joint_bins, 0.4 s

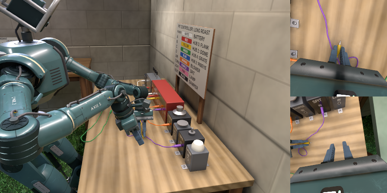R joints 71 73 -74 123 65 -75 51, 449 -301 138, 41 1 -91, 2 -100 0, 26. L joints 56 0 -63 66 62 -79 -40, 492 -102 18, -2 -37 -93, -100 7 -1, 11. Torso joints 401. Base. Camera 357 -909 579, 17 90 -40, 98 -18 1

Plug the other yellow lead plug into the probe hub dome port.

127 128 128 128 127 129 128 60 139 137 132 152 134 113 152 0 129 128 128 128
